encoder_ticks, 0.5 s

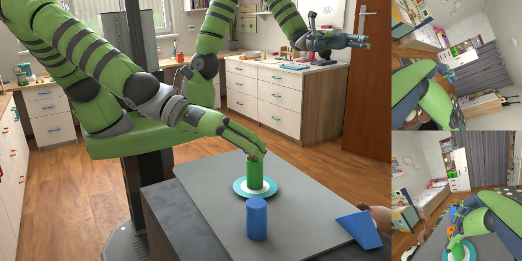R joints 9 38 26 108 -10 -15 20, 713 12 99, 18 71 -68, 98 -4 21, 39, tips 15 14 147, 24 68 144, 6 67 143. L joints 36 -1 -7 134 115 61 -59, 536 414 258, 67 -73 9, -74 -66 14, 118, tips 15 27 141, 23 -110 144, 6 -110 144. Torso joints 444. Camera 1176 -299 364, -86 36 -36, 42 91 -8
2149,2475,2340,3272,1933,1879,2273,39,15,14,147,24,68,144,6,67,143,2457,2041,1971,3576,3352,2739,1378,118,15,27,141,23,-110,144,6,-110,144,444

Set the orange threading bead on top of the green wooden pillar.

2246,2422,2424,3271,1892,1955,2295,59,15,4,146,24,78,143,6,78,143,2457,2041,1971,3576,3352,2739,1378,118,15,27,141,23,-110,144,6,-110,144,444
